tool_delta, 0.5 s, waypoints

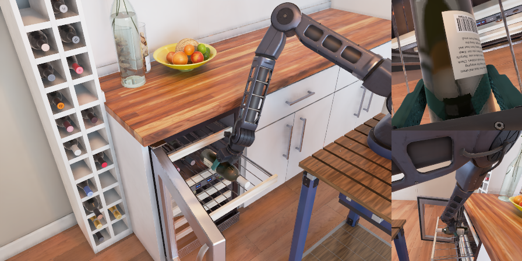R 71 1014 1211, -42 88 22, 79 24 57, 73. Camera 1651, -2 56 83, 100 4 0

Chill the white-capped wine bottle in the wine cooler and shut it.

R509505524501506499490
